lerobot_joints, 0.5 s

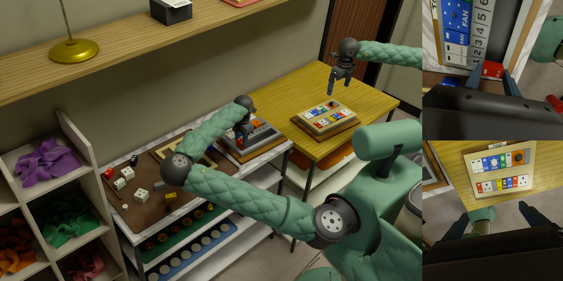R joints 149 66 -120 123 -58 99 -126, 539 -348 1105, 0 0 -100, 0 -100 0, 110. L joints 113 42 -103 116 -75 84 -19, 671 119 924, 0 0 -100, -100 0 0, 44. Torso joints 467. Base. Camera -345 1020 2130, 61 -44 -67, -58 -81 0
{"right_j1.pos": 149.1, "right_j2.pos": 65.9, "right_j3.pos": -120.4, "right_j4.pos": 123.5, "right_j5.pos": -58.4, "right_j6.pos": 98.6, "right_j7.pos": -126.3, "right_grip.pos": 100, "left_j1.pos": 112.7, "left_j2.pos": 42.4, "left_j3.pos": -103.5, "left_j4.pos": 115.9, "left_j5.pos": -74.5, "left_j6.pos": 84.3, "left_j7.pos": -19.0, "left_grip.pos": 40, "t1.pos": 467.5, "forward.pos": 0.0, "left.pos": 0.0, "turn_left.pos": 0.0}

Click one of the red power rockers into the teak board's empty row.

{"right_j1.pos": 149.0, "right_j2.pos": 65.9, "right_j3.pos": -120.5, "right_j4.pos": 123.5, "right_j5.pos": -58.5, "right_j6.pos": 98.5, "right_j7.pos": -126.3, "right_grip.pos": 100, "left_j1.pos": 110.5, "left_j2.pos": 42.3, "left_j3.pos": -105.2, "left_j4.pos": 116.6, "left_j5.pos": -77.4, "left_j6.pos": 81.9, "left_j7.pos": -18.4, "left_grip.pos": 31, "t1.pos": 468.5, "forward.pos": 0.0, "left.pos": 0.0, "turn_left.pos": 0.0}
